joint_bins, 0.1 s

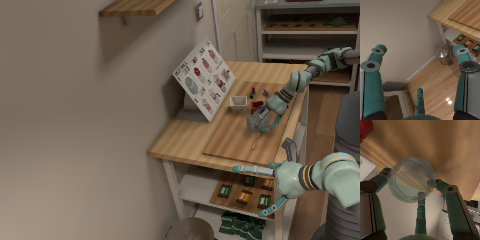R joints 56 43 -72 123 57 -73 -27, 520 -83 57, 56 42 -71, -60 80 0, 63, tips 0 -70 147, 19 16 149, -19 15 150. L joints -28 60 68 142 -126 92 -106, 362 433 282, 84 -13 -52, -21 -97 -9, 142, tips 0 82 147, 71 -41 147, -71 -41 147. Torso joints 373. Base. Camera 147 1038 986, 46 -67 -58, -87 -45 -18

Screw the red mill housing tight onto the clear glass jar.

128 128 128 128 128 128 128 87 128 128 128 128 128 128 128 128 128 128 128 128 128 128 128 128 255 128 128 128 128 128 128 128 128 128 128 128 128 128
